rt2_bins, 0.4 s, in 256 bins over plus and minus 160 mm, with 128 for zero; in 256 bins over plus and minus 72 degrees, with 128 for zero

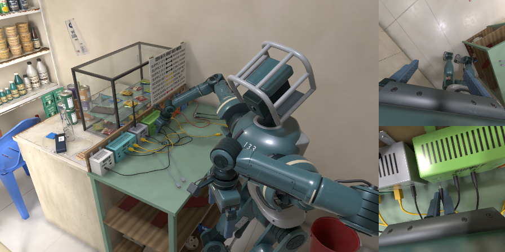R 310 -703 828, 30 -30 -91, -71 -70 0, 10. L 307 281 1174, 0 0 -100, 0 -100 0, 110. Base. Camera 542 783 1800, -23 -81 -53, -96 27 2

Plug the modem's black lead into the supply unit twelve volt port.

0 130 126 127 128 128 128 255 128 128 128 128 128 128 0 128 128 128
